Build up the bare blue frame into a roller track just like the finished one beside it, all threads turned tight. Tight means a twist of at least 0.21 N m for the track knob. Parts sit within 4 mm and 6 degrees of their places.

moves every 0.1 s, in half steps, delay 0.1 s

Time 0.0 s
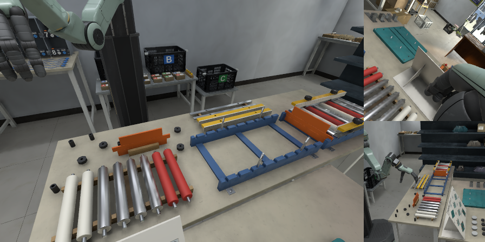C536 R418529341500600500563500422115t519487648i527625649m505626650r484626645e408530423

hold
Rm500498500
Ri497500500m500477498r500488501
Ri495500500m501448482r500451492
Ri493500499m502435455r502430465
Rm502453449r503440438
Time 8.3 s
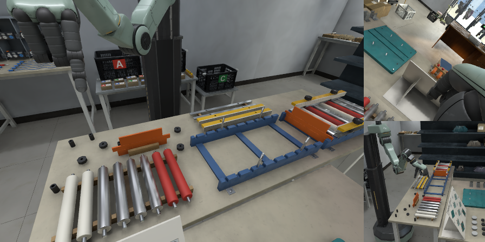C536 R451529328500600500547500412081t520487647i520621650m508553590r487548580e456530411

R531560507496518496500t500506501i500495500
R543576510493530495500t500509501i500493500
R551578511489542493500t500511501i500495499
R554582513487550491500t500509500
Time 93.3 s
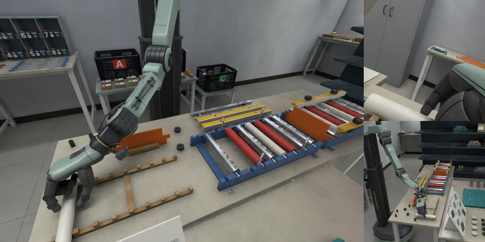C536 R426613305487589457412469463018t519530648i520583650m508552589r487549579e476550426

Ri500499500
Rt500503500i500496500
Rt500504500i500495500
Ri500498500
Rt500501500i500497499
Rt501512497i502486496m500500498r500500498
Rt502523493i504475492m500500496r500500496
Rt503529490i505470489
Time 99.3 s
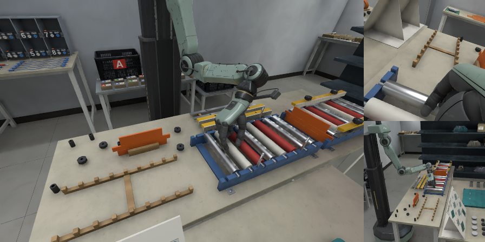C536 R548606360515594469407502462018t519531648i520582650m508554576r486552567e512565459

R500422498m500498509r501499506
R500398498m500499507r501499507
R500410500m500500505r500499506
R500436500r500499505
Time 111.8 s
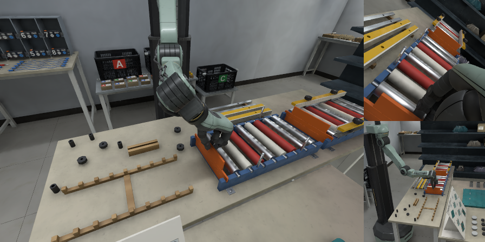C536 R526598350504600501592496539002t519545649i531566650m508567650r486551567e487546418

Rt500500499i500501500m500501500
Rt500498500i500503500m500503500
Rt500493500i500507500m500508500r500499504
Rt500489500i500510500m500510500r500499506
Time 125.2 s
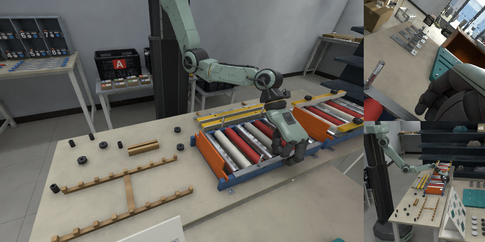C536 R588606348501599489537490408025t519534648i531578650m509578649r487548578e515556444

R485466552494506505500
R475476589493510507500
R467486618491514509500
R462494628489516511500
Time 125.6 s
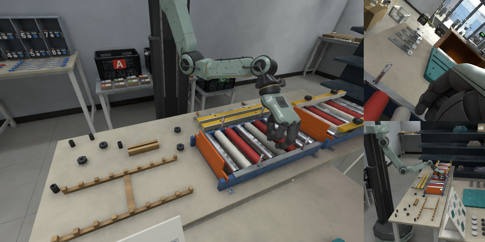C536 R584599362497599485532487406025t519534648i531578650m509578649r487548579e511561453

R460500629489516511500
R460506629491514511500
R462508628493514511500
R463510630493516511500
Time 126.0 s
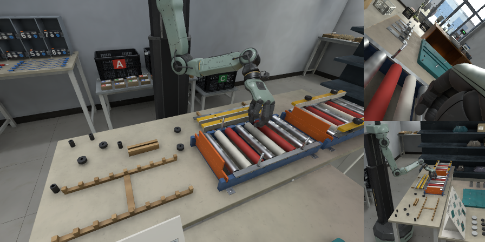C536 R575599390488597477523480405025t519534648i531578650m509578649r487548579e500568471

R463512630493516513500
R462514628493514513500
R462516626493514511500
R463520618493514511500
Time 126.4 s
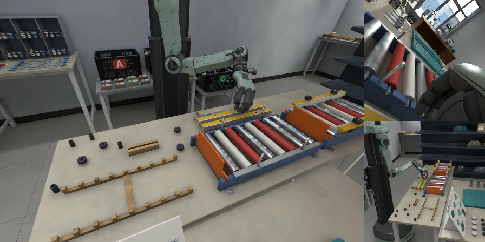C536 R567601418479594472514475404025t519534648i531578650m509578649r487548579e490571481

R468522606495514511500
R477522577497510508500
R487522548499506506500
R492514523500504504500
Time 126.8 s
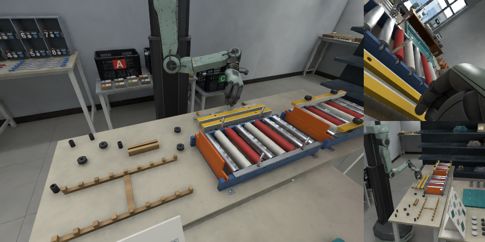C536 R561605437471591469508470405025t519534648i531578650m509578649r487548579e485571484

R497506508
hold
hold
R502518498
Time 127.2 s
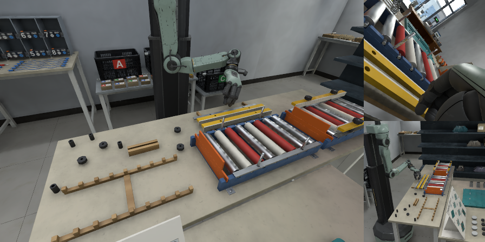C536 R560606439470590470507470405025t519534648i531578650m509578649r487548579e485571484

R502536498502500502500
R502538496
R502528496500500500500
R500518498
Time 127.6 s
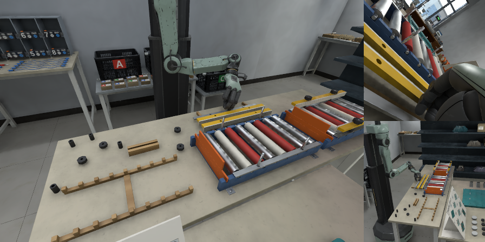C536 R560613438469590471507471404025t519534648i531578650m509578649r487548579e486571484

R498512502
R495506513
R490502523
R487502527
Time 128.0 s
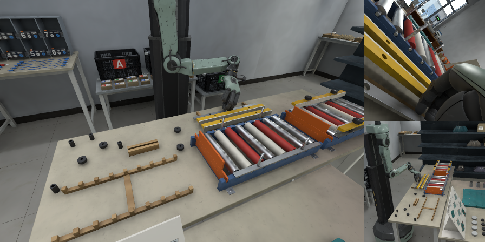C536 R560615440469590470506471405026t519534648i531579650m509578649r487548579e485571484

R487500527
R494490517
R498482502502498500500
R501484494509490493500
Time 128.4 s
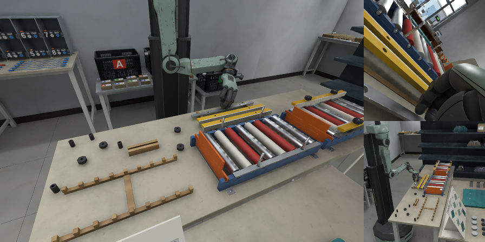C536 R558613444470590470507471405025t519534648i531578650m509578649r487548579e483571485

R499490492515480486500
R497492490518474480500
R497494488518472480500
R499494488518470480500
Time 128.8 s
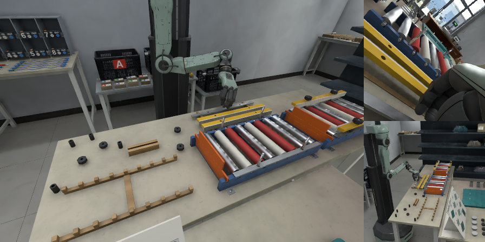C536 R558611443484596478519481404025t519534648i531578650m509578649r487548579e474571484

R501494490518472480500
R499496490516476480500
R499496492513480485500
R500496496507488491500
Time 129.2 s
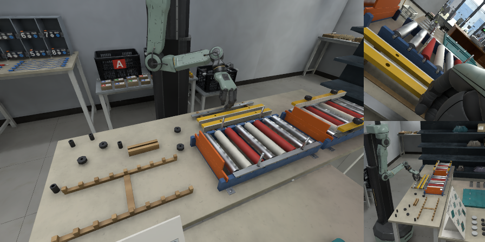C536 R559611441500599489536490407025t519534648i531578650m509578649r487548579e461570487

R500498498502496496500
hold
R500502500
hold
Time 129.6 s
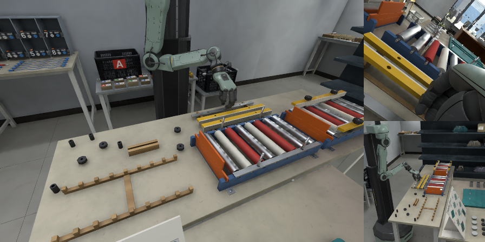C536 R559610441504600491539490409025t519534648i531578650m509578649r487548579e458569489

hold
R496508504
R495516507498498500500
R496520504
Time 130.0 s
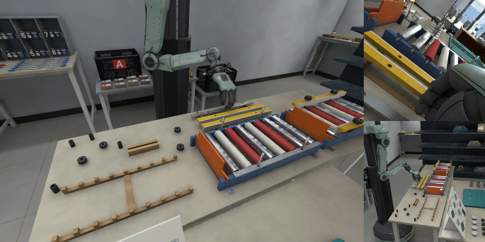C536 R559612441503600491539490409025t519534648i531578650m509578649r487548579e457569489

R498522502
R500520502
R500514500
hold
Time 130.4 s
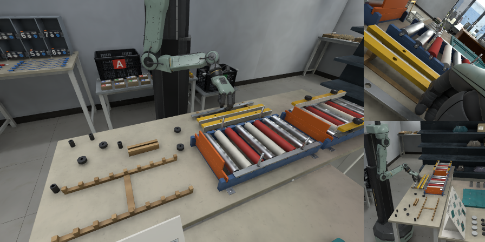C536 R558616442504599490540489409025t519534648i531578650m509578649r487548579e456568488

R500502500
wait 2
Rt500501500i500498500
Rt500504500i500495500m499496500
Ri500495500
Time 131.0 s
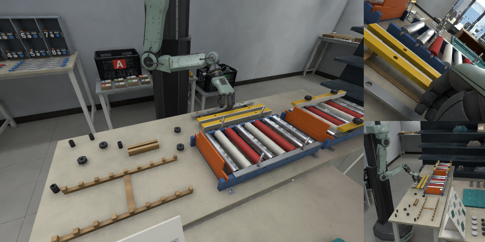C536 R558616442504599490540489409024t519534648i531577650m509578649r487548579e455568489

Rt500504501i500495500m500496501
Rt500503501i500501500m500496501
Rt500504500i500502500m500496500
Rt500501500m500494500
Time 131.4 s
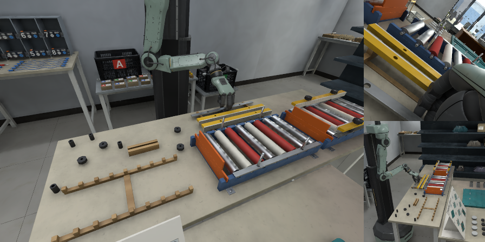C536 R558616442504599490540489409016t519538649i531574650m508573650r487548579e456568489

Rt501507498i499496499m500497498
Rt502517494i499490497m500493496r500500497
Rt503527490i498486496m499489494r500500496
R500498500t503528490i498487496m499487494
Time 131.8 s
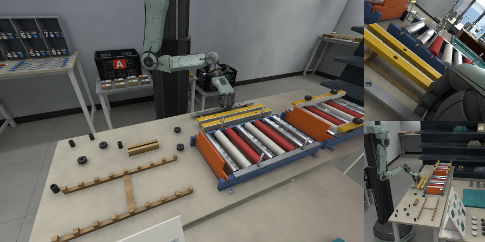C536 R558617442504599490540489409012t520541648i531572649m508572650r487549578e455568489

R500492500r500500497
R500486500t503526490r500500497
R500480500i498487495r500500497
R502474496r500501497
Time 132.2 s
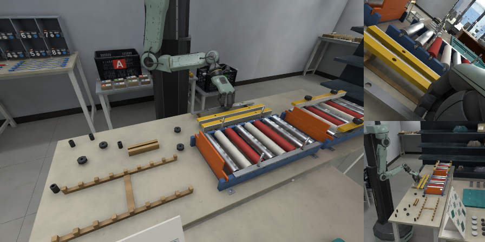C536 R558615442504599490540489409011t520542648i530572650m508572650r487549574e456568489

R505458473r500501497
R511444445502500500500
R516438418r500501497
R520438402502500502500
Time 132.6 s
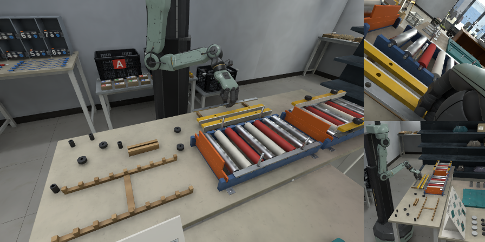C536 R560605434504600491540490409011t520541648i530572650m508572650r487550570e460569490

R522440393
R523440391500502500500t502526490r500502499
R522450397500502500500
R519462406
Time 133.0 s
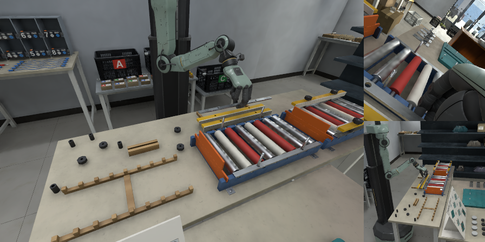C536 R565592410503600493540492409011t519541648i530572650m508572650r487551568e478571485

R513484428500500502500
R510504455
R506508481
R502502496
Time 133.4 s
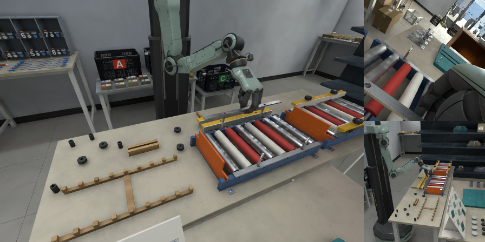C536 R568590397502600494540494409011t519541648i530572650m508572650r487552568e490570476

hold
hold
R496506504498502496500
R495510507495502494500
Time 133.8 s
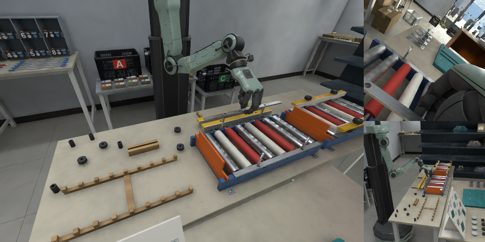C536 R568590396503600493540493408011t519541648i530572650m508572650r487552568e490570476

R496512504495500494500
R500510502
R500512500
R500510500
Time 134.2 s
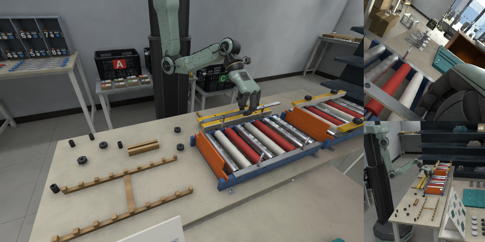C536 R567592397506599491539489408011t519541648i530572650m508572650r487552568e486571479

hold
R500500500
hold
hold
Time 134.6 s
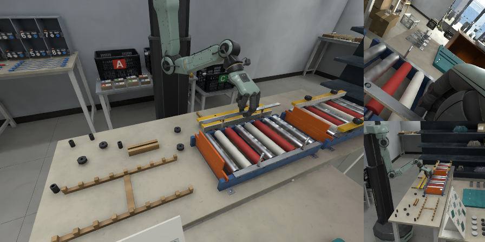C536 R567594397506599491539489408011t519541648i530572650m508572650r487552568e486571479

R500524500500500502500
R500546498500500504500
R500538498504500504500
R502516498508500503500
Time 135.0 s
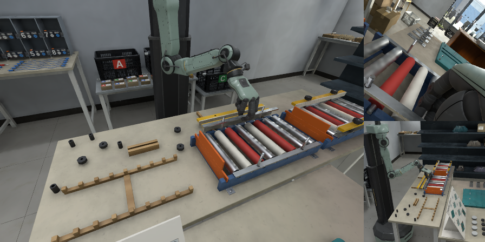C536 R567600397504600492539491408011t519541648i530572650m508572650r487552568e485571479

R502506496513500505500
R502506498513500507500
R502504498513500505500
R500504498511500505500
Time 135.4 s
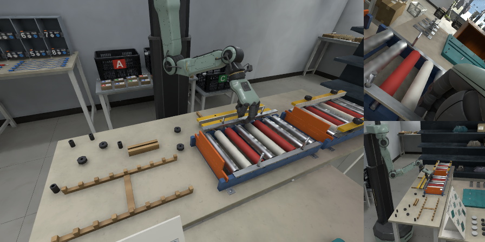C536 R568602397500600500539500408011t519541648i530572650m508572650r487552568e489571476

R500504498511500505500
R502504498508500503500
R502504496508500503500
R500504498508500503500
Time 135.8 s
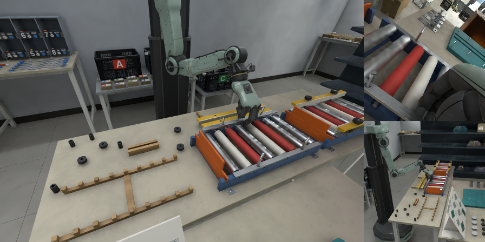C536 R568603397497600508539509408011t519541648i530572650m508572650r487552568e492570473

R500504498508500503500
R500504498506500503500
R502502498504500502500
hold
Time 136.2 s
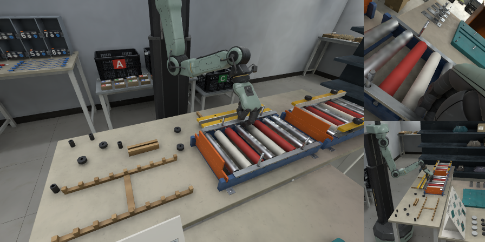C536 R568604396495599513539515409011t519541648i530571649m508572650r487552568e494569470

hold
Rt502520493i499490497m499490496
Rt501507498i500497499m500497499
Rt500499500i500501500m500501500
hold
